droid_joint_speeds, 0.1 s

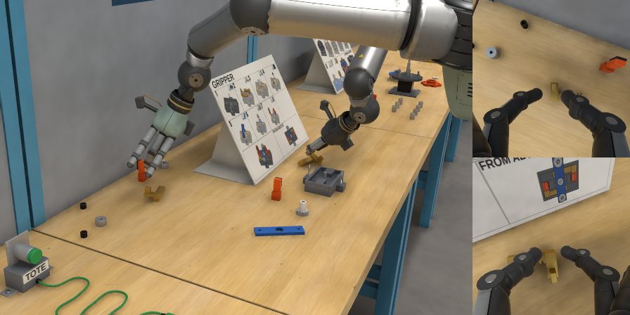R joints 92 9 -133 109 -71 -52 -65, 549 -131 43, 68 -18 -71, -16 -98 9, 23, tips 0 -21 145, 23 102 130, 0 19 147, -23 100 132. L joints 98 33 -123 72 -60 -11 -110, 707 367 109, 33 29 -90, 51 -85 -8, 22, tips 0 21 145, 23 -103 129, 0 -19 147, -23 -103 129. Torso joints 825. Base. Camera -223 1203 619, 58 -72 -37, -77 -64 4

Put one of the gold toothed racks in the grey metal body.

[0.02, 0.38, 0.29, 0.07, 0.24, 0.29, -0.66, 0.82, 0.000, 0.000, 0.000, 0.000, 0.010, -0.008, 0.000, 0.000, 0.000, 0.000, 0.000, 0.000, 0.00, 0.00, 0.00, 0.00, 0.00, 0.00, 0.00, 0.82, 0.000, 0.000, 0.000, 0.000, 0.000, 0.000, 0.000, 0.000, 0.000, 0.000, 0.000, 0.000, 0.001, 0.000, 0.000, 0.00]
